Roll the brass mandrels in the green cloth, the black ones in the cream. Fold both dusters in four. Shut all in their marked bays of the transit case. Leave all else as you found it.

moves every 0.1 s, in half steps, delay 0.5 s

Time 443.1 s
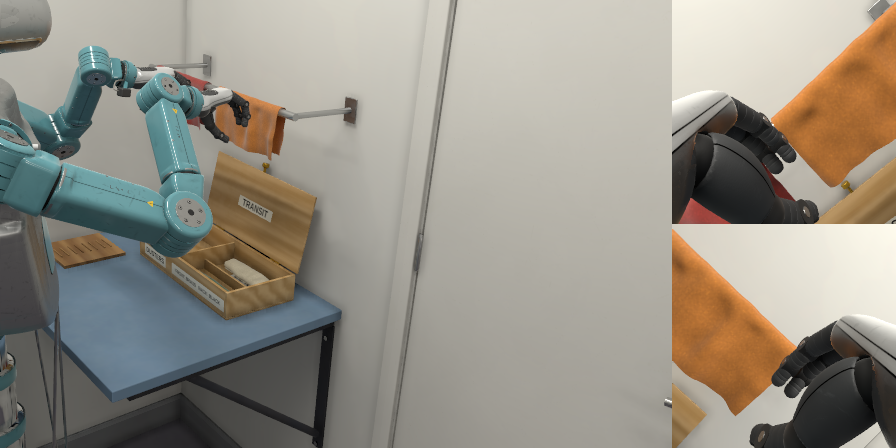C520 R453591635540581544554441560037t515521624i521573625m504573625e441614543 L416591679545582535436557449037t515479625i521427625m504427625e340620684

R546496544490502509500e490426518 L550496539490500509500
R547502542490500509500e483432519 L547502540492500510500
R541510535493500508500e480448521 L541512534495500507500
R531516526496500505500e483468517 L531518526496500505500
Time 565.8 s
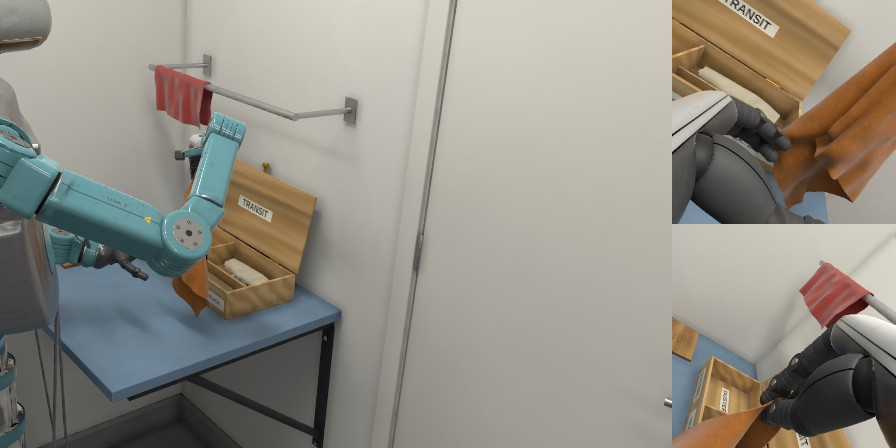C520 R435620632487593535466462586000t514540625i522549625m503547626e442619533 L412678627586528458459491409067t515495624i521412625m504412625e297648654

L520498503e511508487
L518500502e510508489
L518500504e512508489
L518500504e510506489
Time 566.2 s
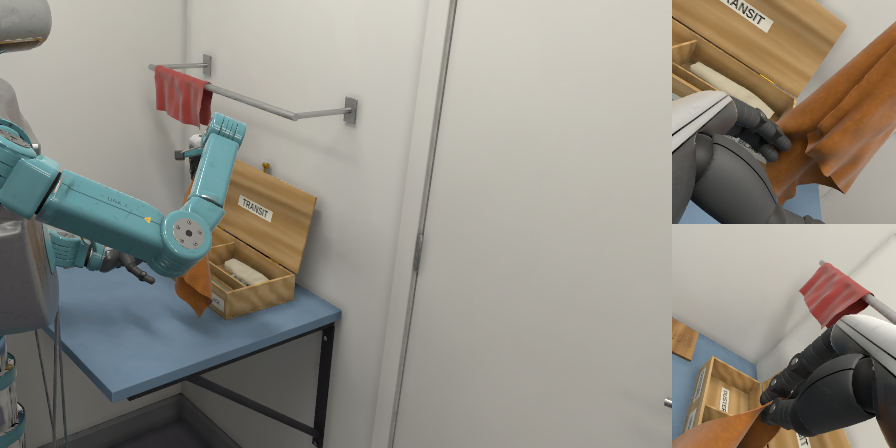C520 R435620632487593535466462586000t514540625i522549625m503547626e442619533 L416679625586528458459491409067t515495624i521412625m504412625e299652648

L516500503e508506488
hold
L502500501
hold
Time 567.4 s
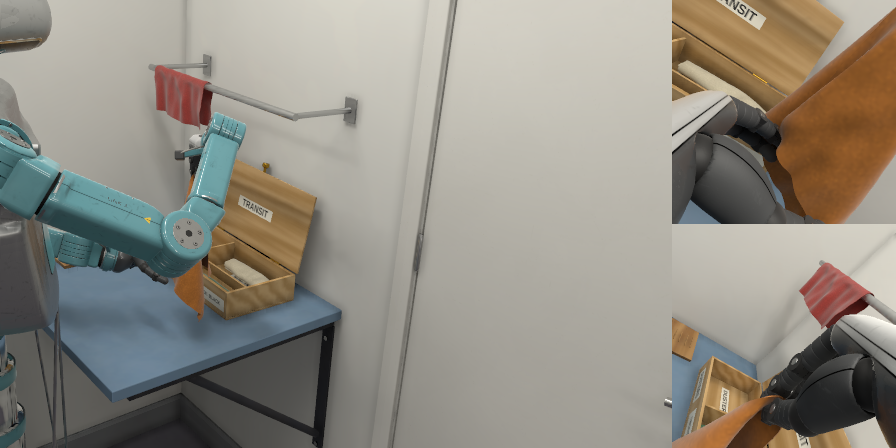C520 R435620632487593535466462586000t514540625i522549625m503547626e442619533 L423679626586528458459491409067t515495624i521412625m504412625e303655643

hold
hold
hold
hold
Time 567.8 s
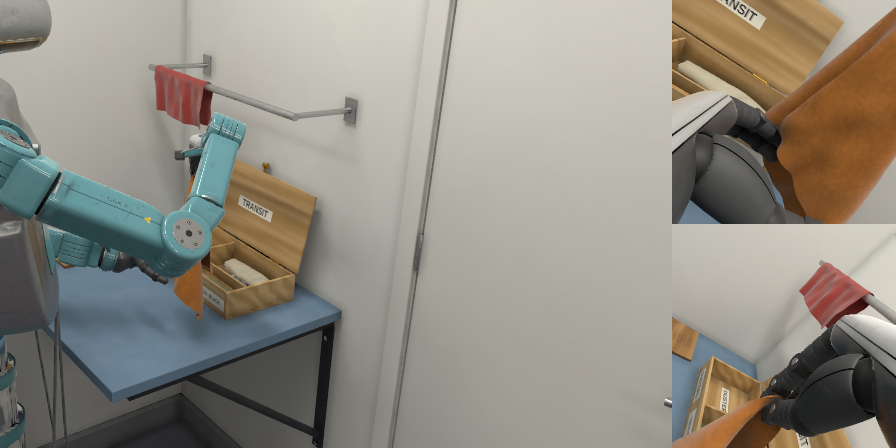C520 R435620632487593535466462586000t514540625i522549625m503547626e442619533 L423679626586528458459491409067t515495624i521412625m504412625e303655643

hold
hold
hold
hold
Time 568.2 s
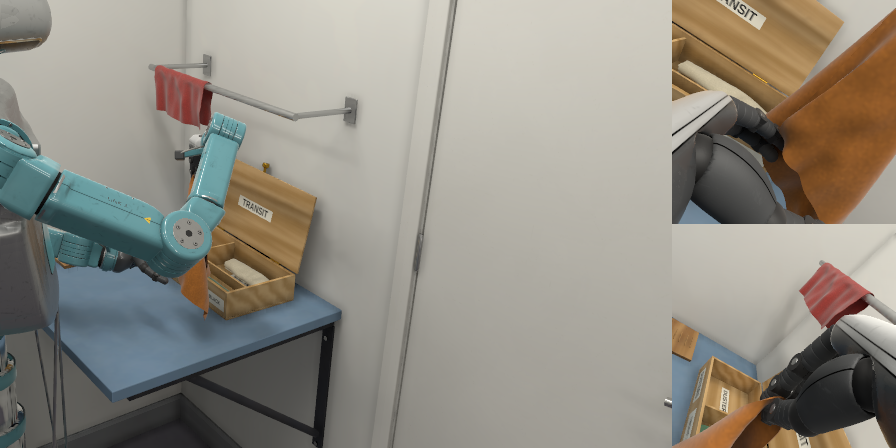C520 R435620632487593535466462586000t514540625i522549625m503547626e442619533 L423679626586528458459491409067t515495624i521412625m504412625e303655643

hold
hold
hold
hold
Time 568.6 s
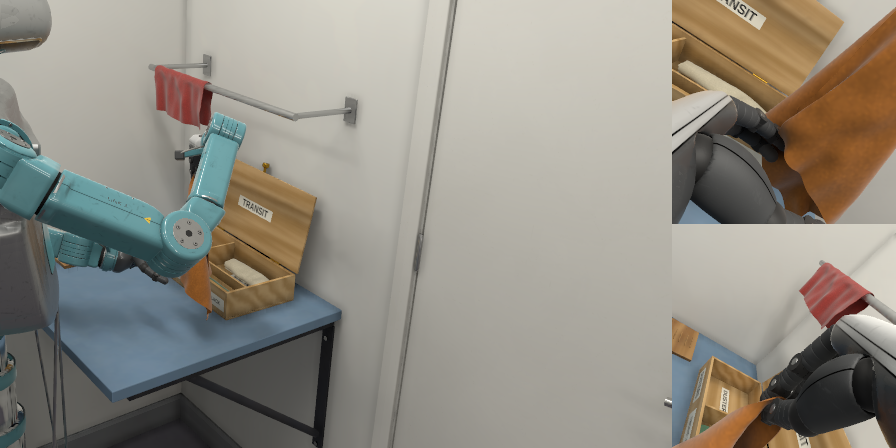C520 R435620632487593535466462586000t514540625i522549625m503547626e442619533 L423679626586528458459491409067t515495624i521412625m504412625e303655643

hold
hold
hold
hold
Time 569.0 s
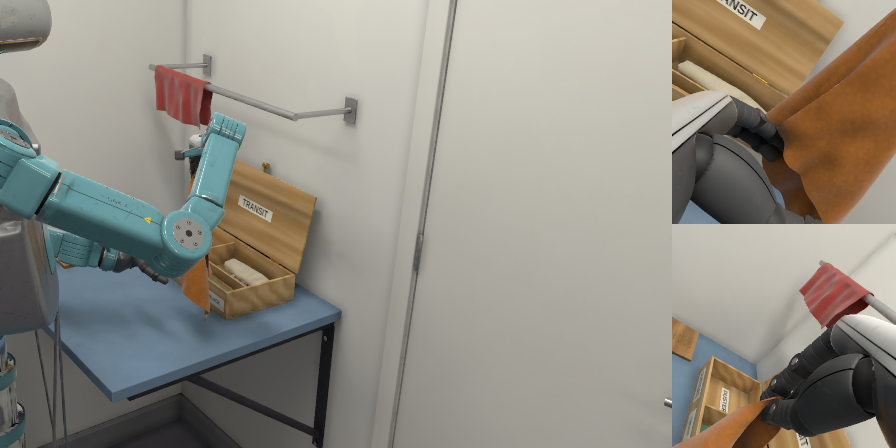C520 R435620632487593535466462586000t514540625i522549625m503547626e442619533 L423679626586528458459491409067t515495624i521412625m504412625e303655643

hold
hold
hold
hold
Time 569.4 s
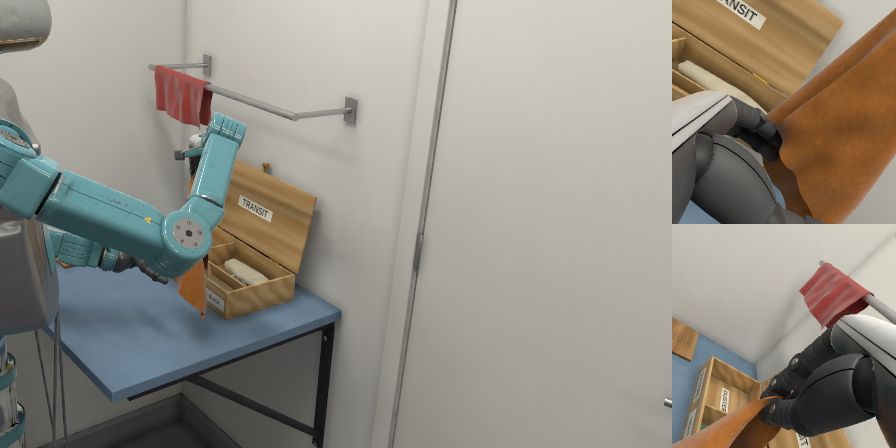C520 R435620632487593535466462586000t514540625i522549625m503547626e442619533 L423679626586528458459491409067t515495624i521412625m504412625e303655643

hold
hold
hold
hold
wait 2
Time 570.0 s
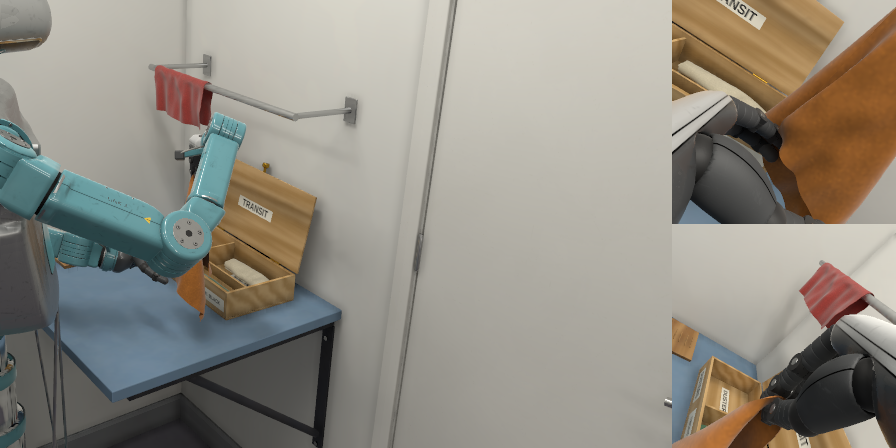C520 R435620632487593535466462586000t514540625i522549625m503547626e442619533 L423679626586528458459491409067t515495624i521412625m504412625e303655643

hold
hold
L500496500
L500492500e496500492
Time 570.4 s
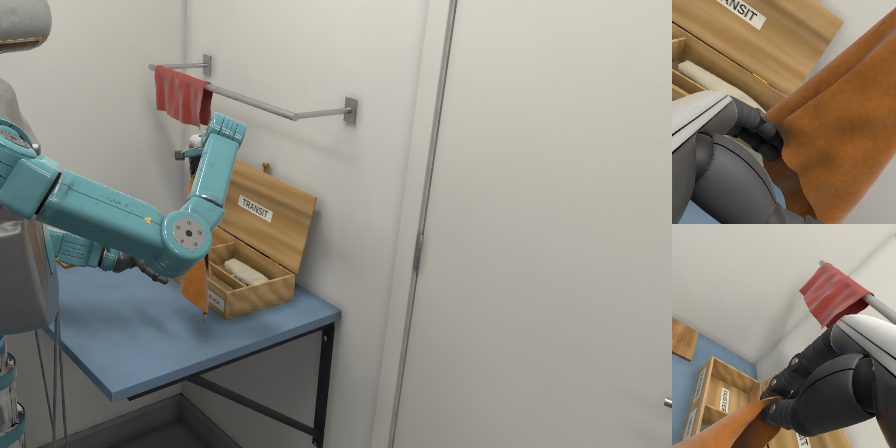C520 R435620632487593535466462586000t514540625i522549625m503547626e442619533 L423679626586528458459491409067t515495624i521412625m504412625e303655643

L500490500e493502489
L498488499e494502492
L498488499e496500499
L500488500
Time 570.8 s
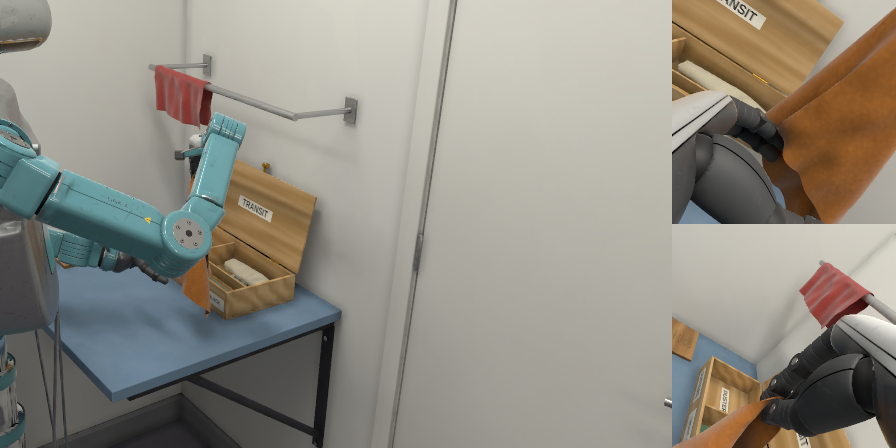C520 R435620632487593535466462586000t514540625i522549625m503547626e442619533 L423679626586528458459491409067t515495624i521412625m504412625e303655643

L500486500
L500486500
L499490502
L500492500
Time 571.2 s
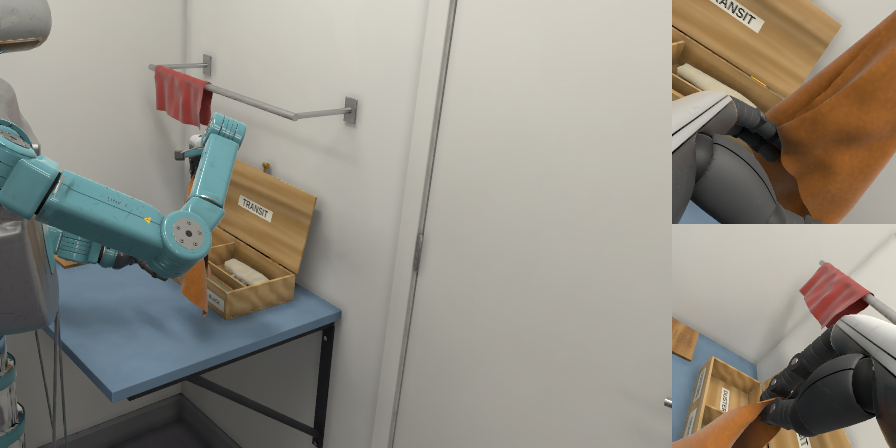C520 R435621632487593535466462586000t514540625i522549625m503547626e442619533 L423677626586528458459491409067t515495624i521412625m504412625e302655642

hold
L500498500
hold
hold
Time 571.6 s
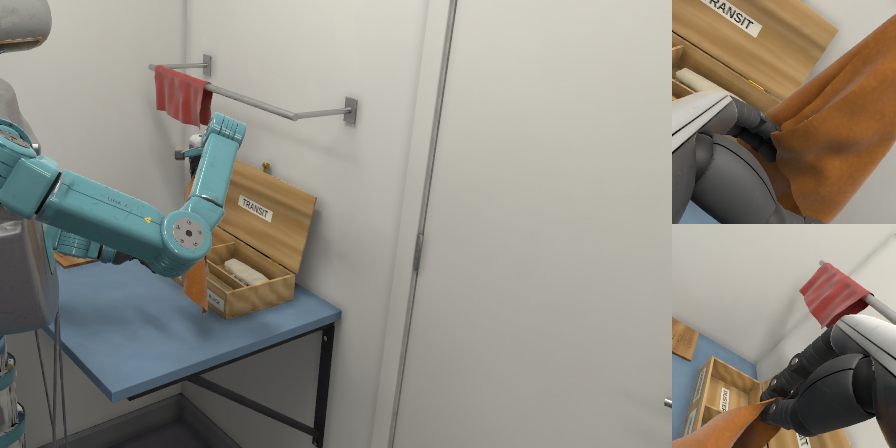C520 R435620632487593535466462586000t514540625i522549625m503547626e442619533 L423674626586528458459491409067t515495624i521412625m504412625e302655643

hold
hold
hold
hold
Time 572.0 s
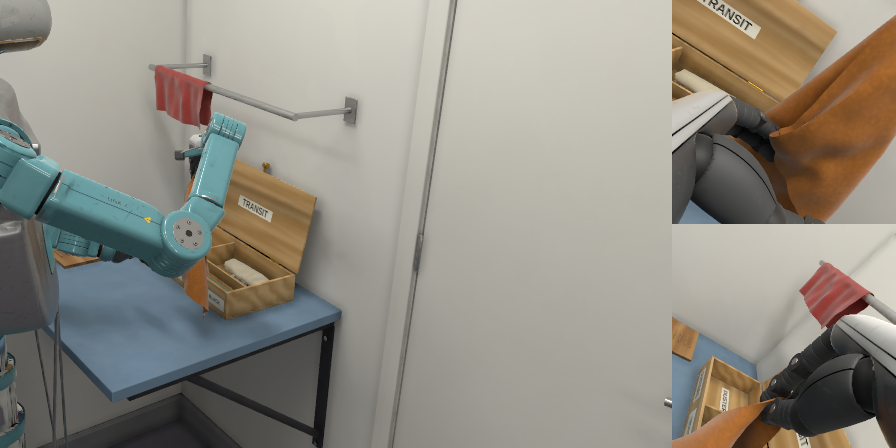C520 R435620632487593535466462586000t514540625i522549625m503547626e442619533 L423673626586528458459491409067t515495624i521412625m504412625e302655643

hold
L500496500
L501492498
L501490498
L501488498
L501484496
L501484496
L501484496
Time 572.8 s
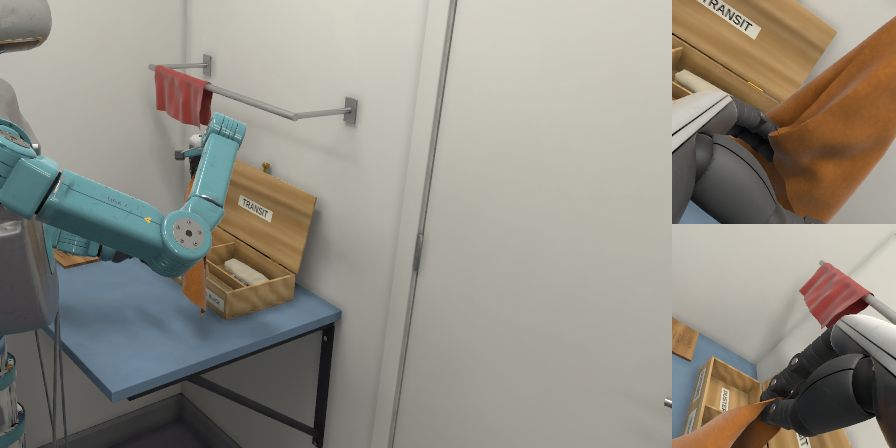C520 R435620632487593535466462586000t514540625i522549625m503547626e442619533 L423673626586528458459491409067t515495624i521412625m504412625e302655643

L501484496
L501486498
L501488498
L501488496
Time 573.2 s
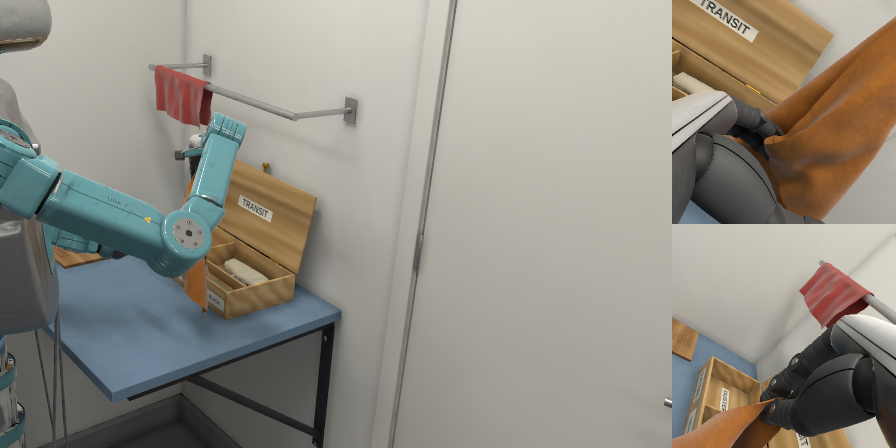C520 R435620632487593535466462586000t514540625i522549625m503547626e442619533 L423670625586528458459491409067t515495624i521412625m504412625e303654644

L501490498
hold
hold
hold
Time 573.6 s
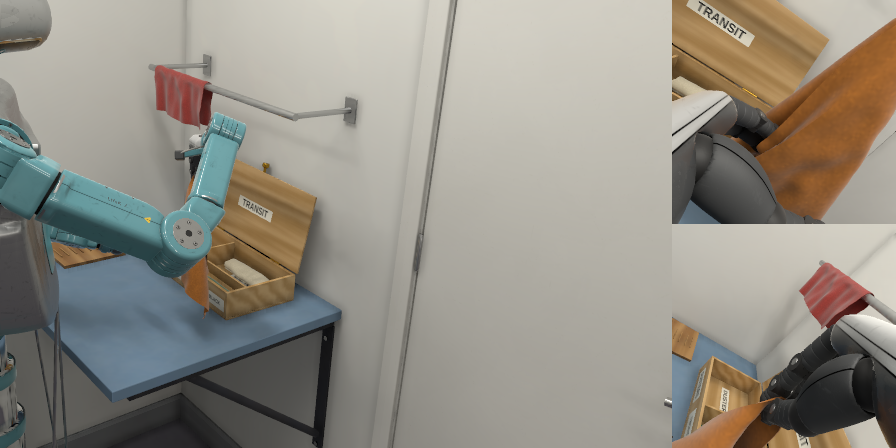C520 R435620632487593535466462586000t514540625i522549625m503547626e442619533 L423667625586528458459491409067t515495624i521412625m504412625e303654645

L501500498
hold
L500500500
hold
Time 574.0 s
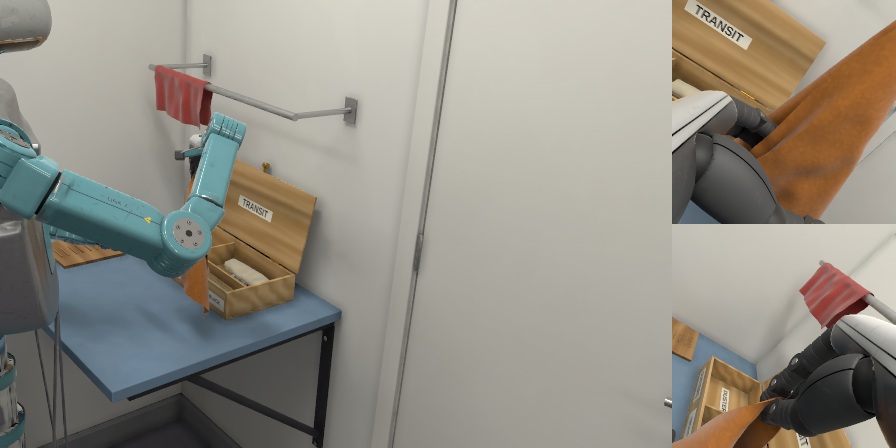C520 R435620632487593535466462586000t514540625i522549625m503547626e442619533 L423665625586528458459491409067t515495624i521412625m504412625e304654645

hold
hold
hold
hold
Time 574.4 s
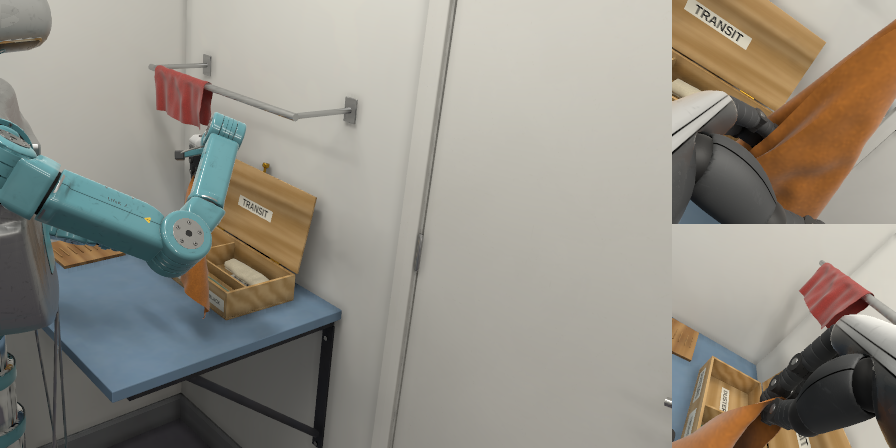C520 R435620632487593535466462586000t514540625i522549625m503547626e442619533 L424665624586528458459491409067t515495624i521412625m504412625e304654645

hold
hold
hold
hold
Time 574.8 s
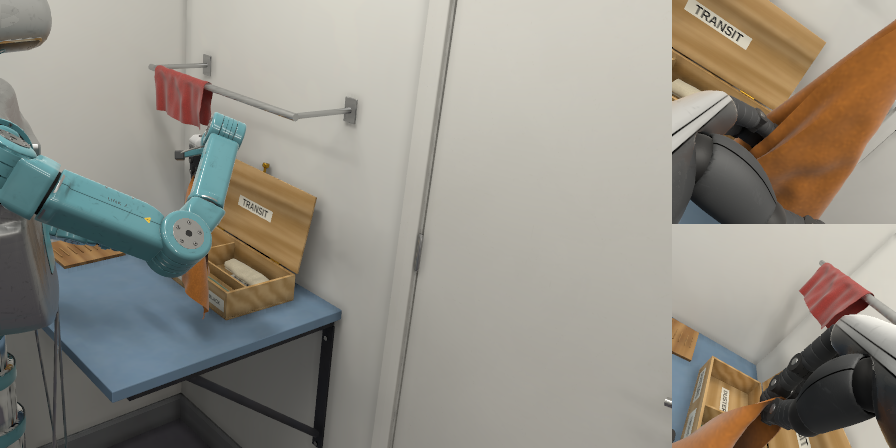C520 R435620632487593535466462586000t514540625i522549625m503547626e442619533 L423665624586528458459491409067t515495624i521412625m504412625e304654645

hold
hold
hold
hold
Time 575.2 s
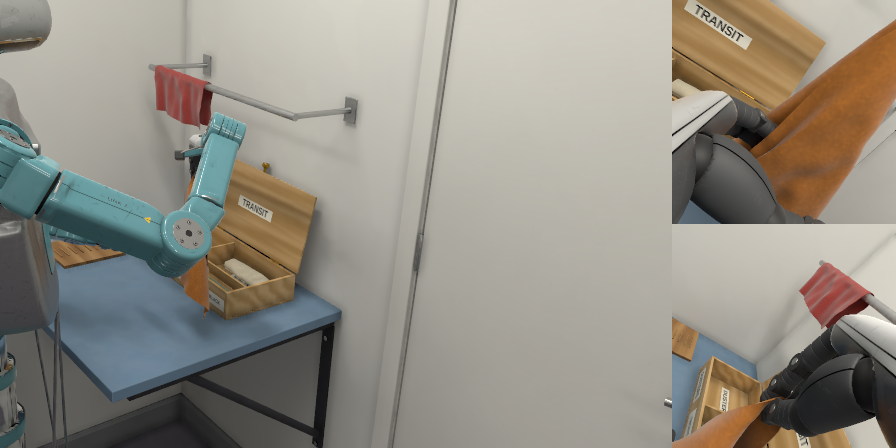C520 R435620632487593535466462586000t514540625i522549625m503547626e442619533 L423665624586528458459491409067t515495624i521412625m504412625e304654645

Lt500496500i500502500m500502500
L499502502t500494500i500505500m500505500
L501504503t500494500
L501504504t500495500i500505500m500505500
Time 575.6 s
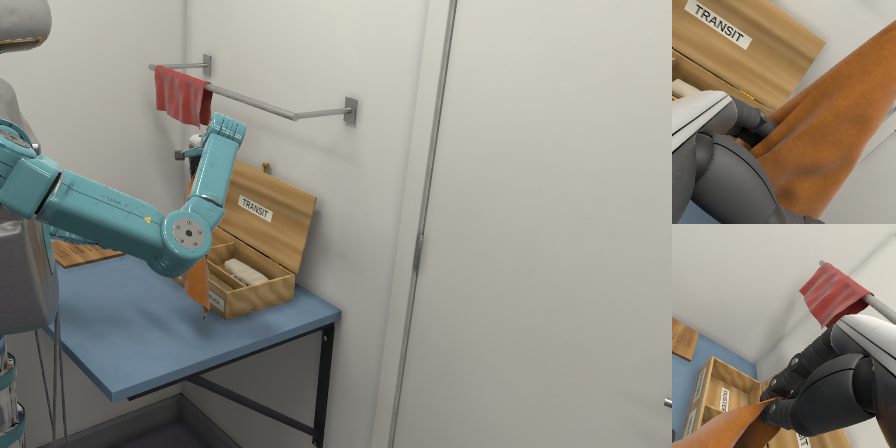C520 R435620632487593535466462586000t514540625i522549625m503547626e442619533 L423665624586528458459491409067t515495624i521412625m504412625e304654645

L501502504t500496500i500505500m500505500
L499504504t500496500i500505500m500505500e499496508
L499504504t499496500i500505500m500505500
L501504504t499496500i500505500m500505500
L501506504t500496500i500505500m500505500
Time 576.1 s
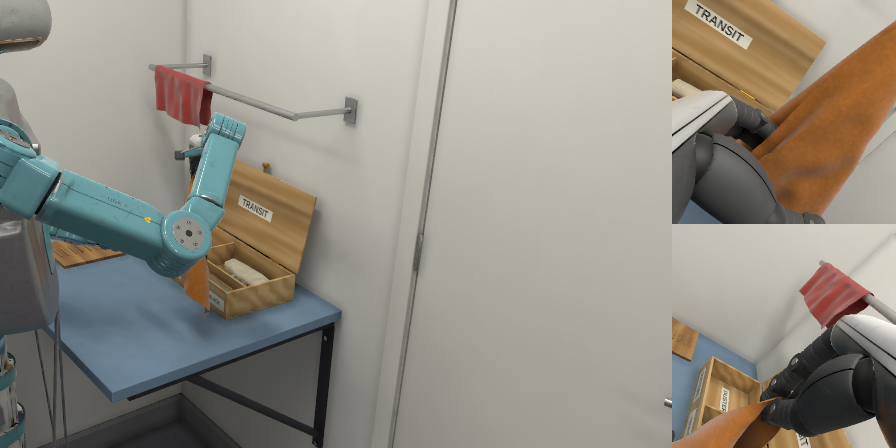C520 R435620632487593535466462586000t514540625i522549625m503547626e442619533 L424665625586528458459491409059t516490624i521416625m504416625e304654645

L501504504t500496500i500505500m500505500
L499504504t500496500i500505500m500505500
L499504504t500496500i500505500m500505500
L499504504t500496500i500505500m500505500
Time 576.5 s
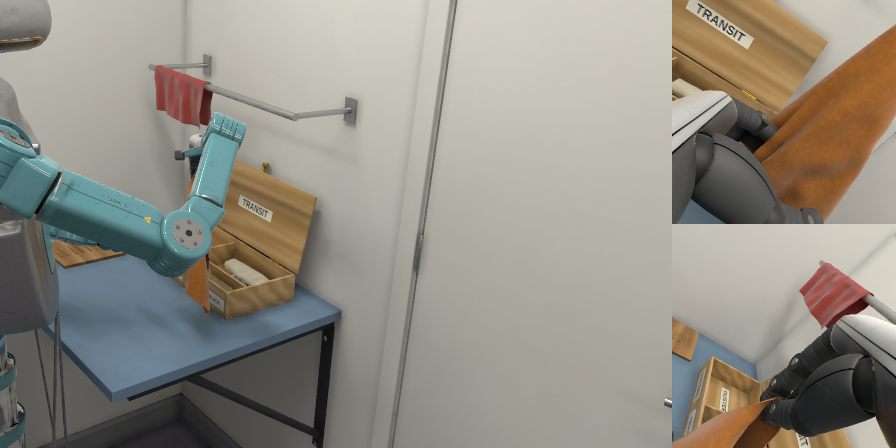C520 R435620632487593535466462586000t514540625i522549625m503547626e442619533 L423666626586528458459491409049t516486624i521421625m504421625e304654646

L501504504t500496500i500505500m500505500
L501504504t500496500i500505500m500505500
L499504504t500496500i500505500m500505500
L499504504t500496500i500506500m500505500
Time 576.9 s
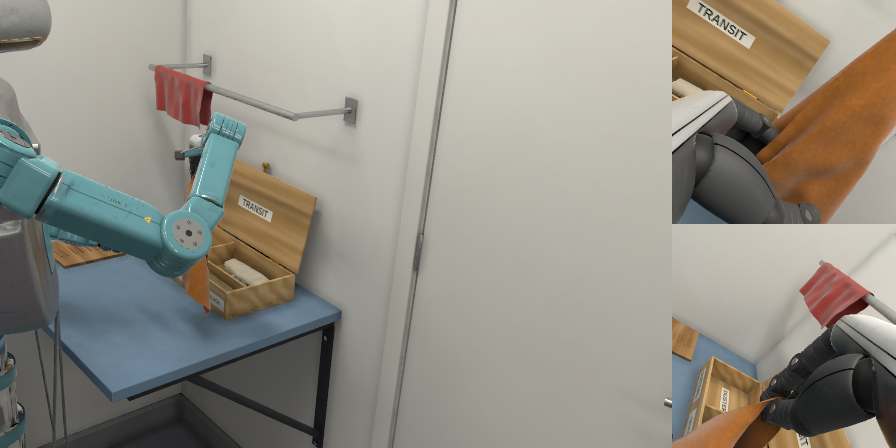C520 R435620632487593535466462586000t514540625i522549625m503547626e442619533 L423667626586528458459491409039t515481624i521427625m504427625e303654646

Lt500495500i500506500m500505500
Lt500495500i500506500m500505500
Lt500495500i500506500m500505500
Lt500495500i500506500m500505500
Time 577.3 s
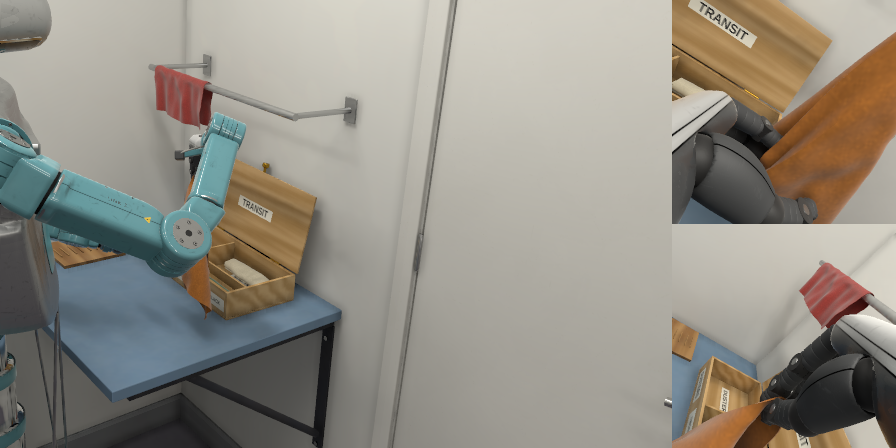C520 R435620632487593535466462586000t514540625i522549625m503547626e442619533 L423668627586528458459491409028t515477624i521433626m504433625e303653646

Lt500495500i500506500m500505500
Lt500495500i500506500m500505500
Lt500495500i500506499m500505500
Lt500495500i500507498m500505500
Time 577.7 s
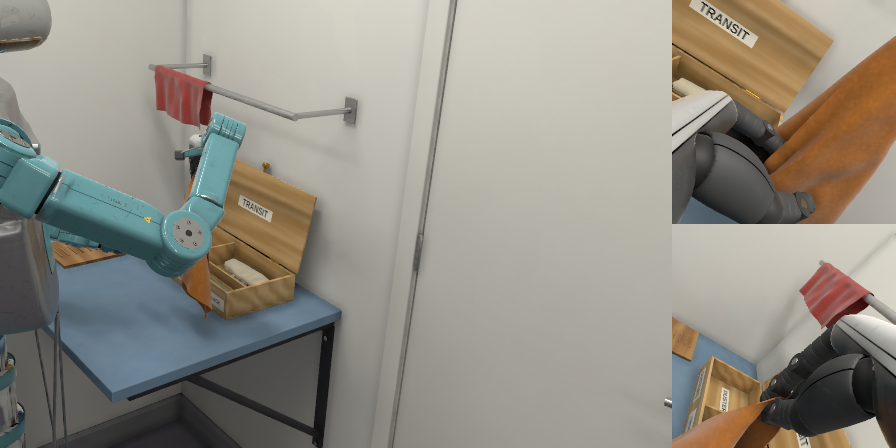C520 R435620632487593535466462586000t514540625i522549625m503547626e442619533 L423668628586528458459491409017t515472624i521440626m504439625e303653646

Lt500495500m500506500
Lt500494500m500506500
Lt500493499
Lt500495499i499501500m500502499
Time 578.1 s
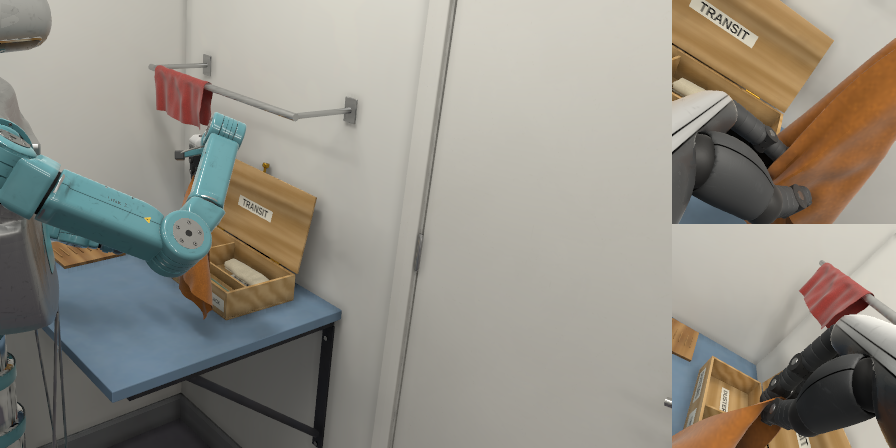C520 R435620632487593535466462586000t514540625i522549625m503547626e442619533 L423668628586528458459491409005t516466624i521447626m504445626e303653646

Lt500489496i499506498m500504497
Lt501483494i498510496m501506496
Lt501480493i498513495m501507497
Lm501506497
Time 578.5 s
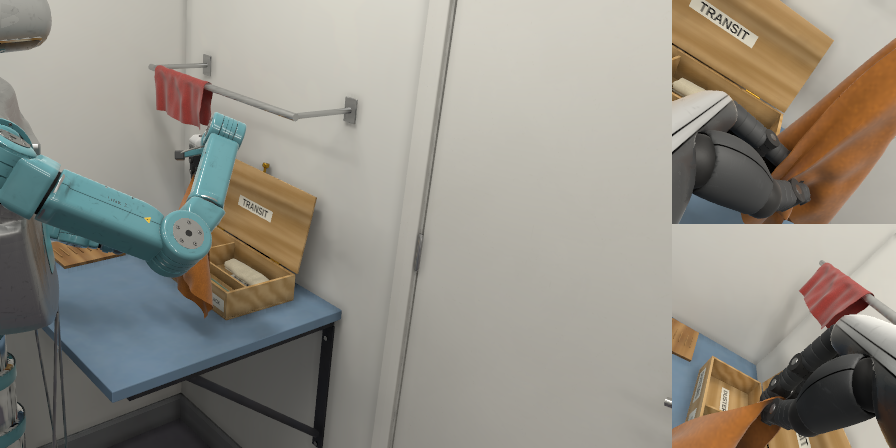C520 R435620632487593535466462586000t514540625i522549625m503547626e442619533 L423668628586528458459491409000t515463625i522450625m504451626e303653646

hold
hold
hold
hold
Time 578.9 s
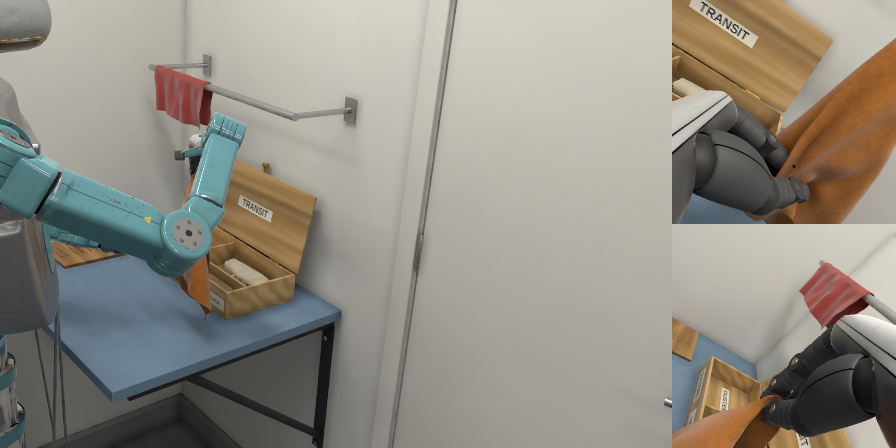C520 R435620632487593535466462586000t514540625i522549625m503547626e442619533 L423668628586528458459491409000t515462625i521450626m504452625e303653646

hold
hold
hold
hold
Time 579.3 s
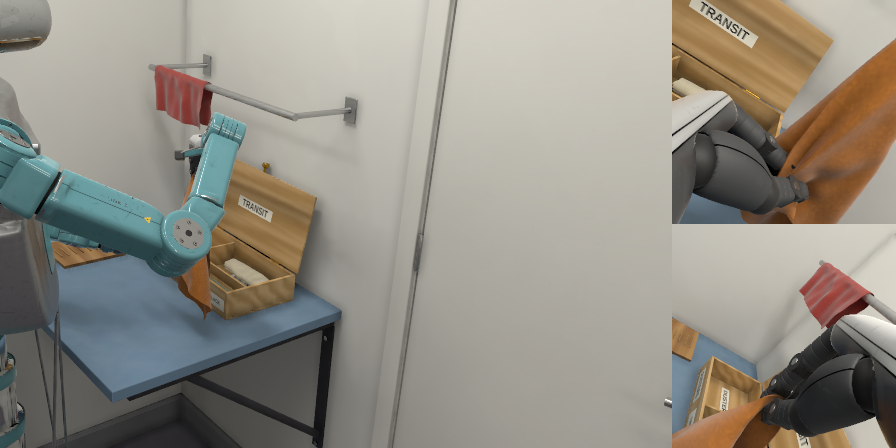C520 R435620632487593535466462586000t514540625i522549625m503547626e442619533 L423668628586528458459491409000t515461625i520450625m505452626e303653646

hold
hold
hold
hold
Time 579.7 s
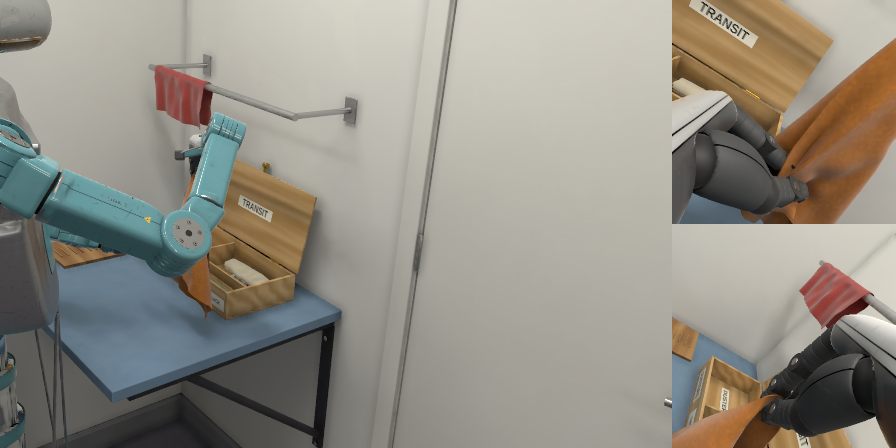C520 R435620632487593535466462586000t514540625i522549625m503547626e442619533 L423668628586528458459491409000t515461625i520450625m505452626e303653646

hold
hold
hold
hold
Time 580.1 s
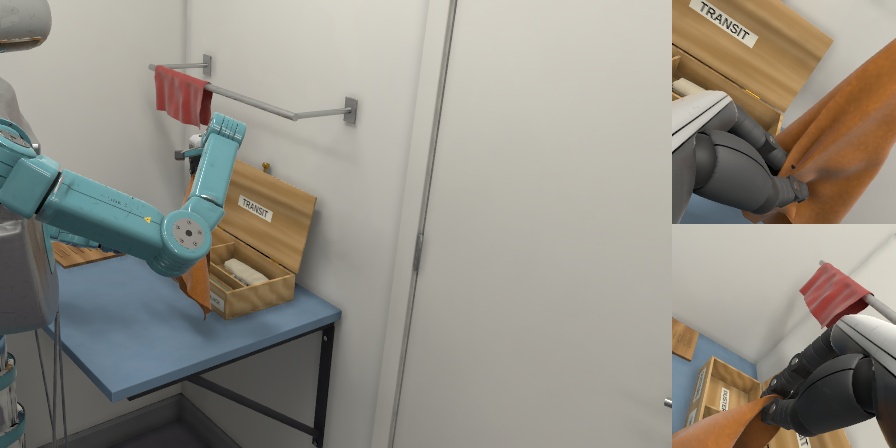C520 R435620632487593535466462586000t514540625i522549625m503547626e442619533 L423668628586528458459491409000t515461625i520450625m505452626e303653646

hold
R502502494500502500500 L499500504504502501500
R506504489500506500500 L495498507508502503500
R507504487500510500500 L494496506510500501500
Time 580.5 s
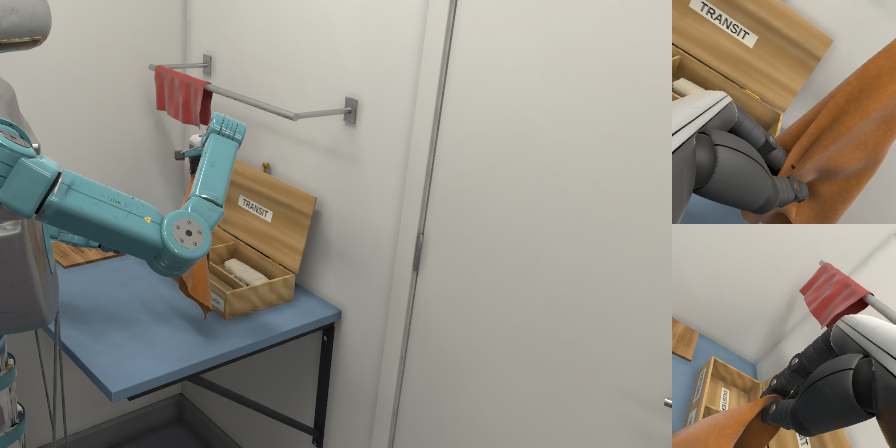C520 R435620632487593535466462586000t514540625i522549625m503547626e442619533 L423668628586528458459491409000t515461625i520450625m505452626e303653646

R507504487500510500500 L494494506512500502500
R507504486500510500500 L495494509513502505500
R507506486500512500500 L495496509513502505500
R508506484500512500500 L495496509513502505500
R509506482500512500500 L493494508513502505500
